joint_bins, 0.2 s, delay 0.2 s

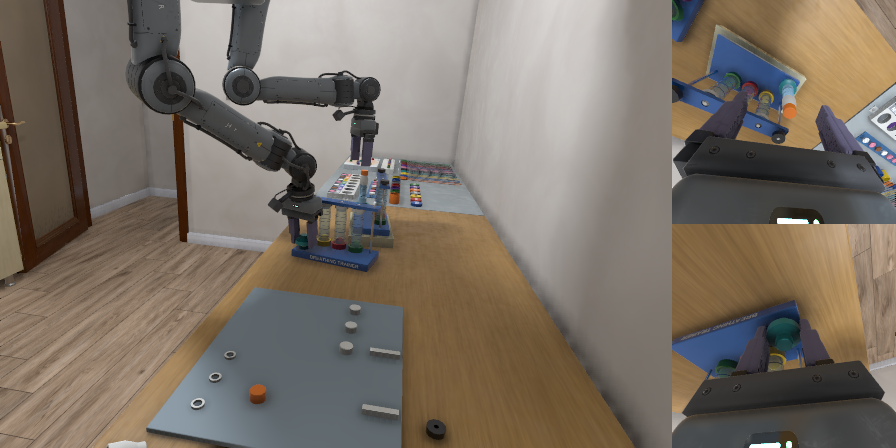R joints -11 -6 -50 69 16 -57 -36, 205 95 43, 6 16 -99, -94 34 0, 42. L joints -14 -6 25 112 3 -97 -4, 310 386 221, 0 0 -100, -42 91 0, 94. Torso joints 710. Base. Camera 425 -903 428, -13 94 -31, 99 16 6

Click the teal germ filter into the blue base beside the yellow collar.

128 128 127 130 129 128 128 155 128 128 128 128 128 128 128 255 128 128 128 128
